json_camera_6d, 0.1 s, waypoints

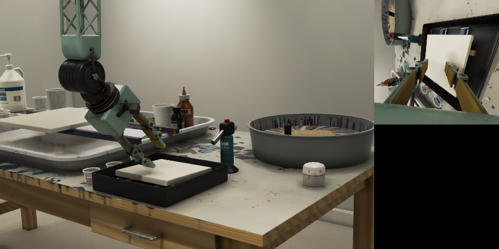R -101 78 1496, 46 58 67, -42 81 -41, 56. Base. Camera 1236, -4 -98 -18
{"arm": {"position": [-0.101, 0.078, 1.496], "rotation": [0.779, 0.092, -0.620, -0.423, 0.806, -0.413], "gripper": 0.056}, "base": [0.000, 0.000, 0.000]}

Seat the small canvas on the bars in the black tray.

{"arm": {"position": [-0.085, 0.090, 1.516], "rotation": [0.777, 0.090, -0.623, -0.421, 0.810, -0.408], "gripper": 0.056}, "base": [0.000, 0.000, 0.000]}
